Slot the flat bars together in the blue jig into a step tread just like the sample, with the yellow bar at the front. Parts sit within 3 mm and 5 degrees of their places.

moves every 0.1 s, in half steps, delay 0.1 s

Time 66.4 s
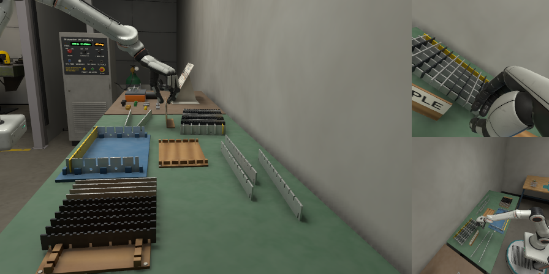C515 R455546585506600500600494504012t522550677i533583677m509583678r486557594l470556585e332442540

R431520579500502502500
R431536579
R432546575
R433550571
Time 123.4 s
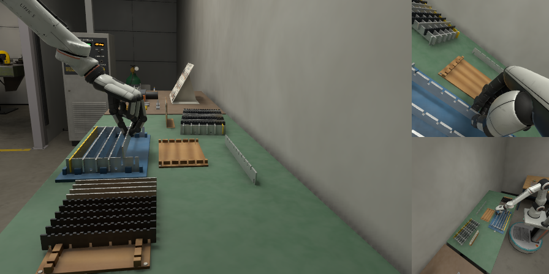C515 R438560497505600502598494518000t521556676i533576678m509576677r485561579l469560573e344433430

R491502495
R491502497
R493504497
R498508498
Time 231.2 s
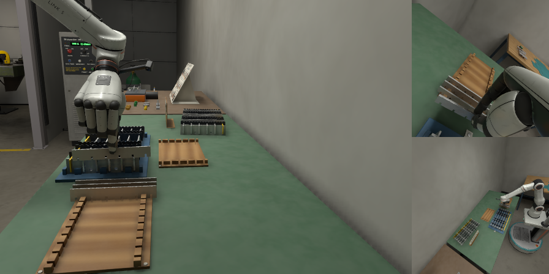C515 R441555442498600496513497401000t521556676i523576677m509564589r486560579l469559572e357437433

R470494605501502504500
R470494605501502504500t503514495i502487495r499501500
R470496607499502504500
R471496609
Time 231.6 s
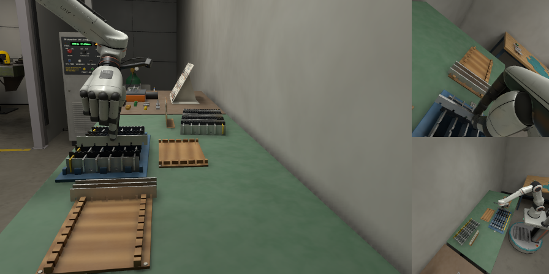C515 R435554465497600495511495401000t521556676i523576677m509564589r486560580l469559572e359440442

R470498607501502504500
R470498605501502506500
R472498603
R470498605501502504500
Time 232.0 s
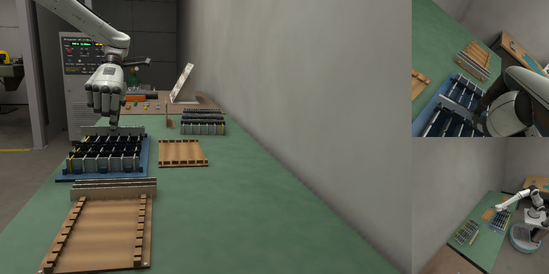C515 R429553488494600493509493401000t521557675i523576678m509564589r485561580l469559572e362446455

R468498607
R470500607501502504500
R473504598
R477512585500500502500
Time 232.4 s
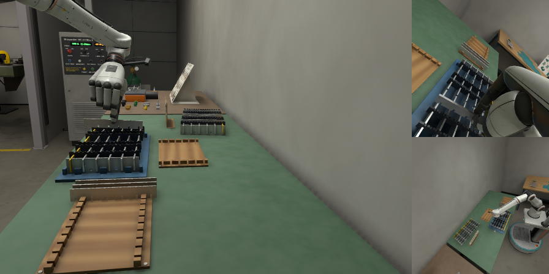C515 R422552511492599491508492401000t521557675i523576678m509564589r485561580l469559572e364456468

R481516566500500502500
R490518536
R495518517
R497512505
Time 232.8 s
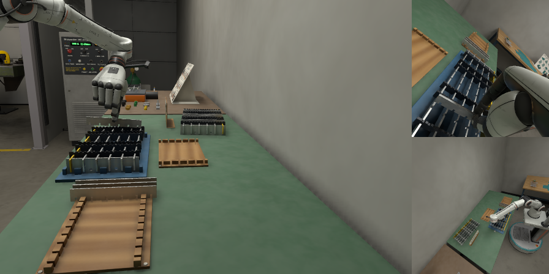C515 R419555526491599490507491401000t521557675i523576678m509564589r485561580l469559572e366467478

hold
hold
Rt504514495
hold
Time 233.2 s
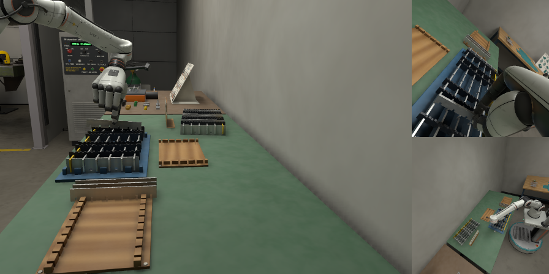C515 R418557527491599491508492401000t521557675i523576678m509564589r485561580l469559572e366467479

R504496497498502502500
R506496497499502504500
R506500497499502504500
R502504498
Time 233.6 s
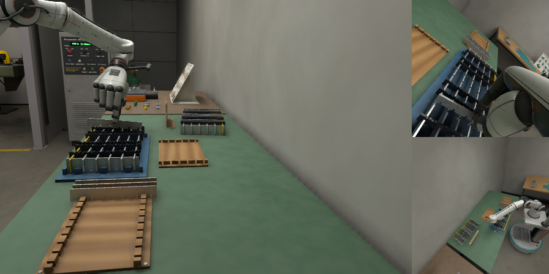C515 R419557527489599491507491401000t521557675i523576678m509564589r485561580l469559572e367469480

R498506502
R497504507
R497502505
R497502496
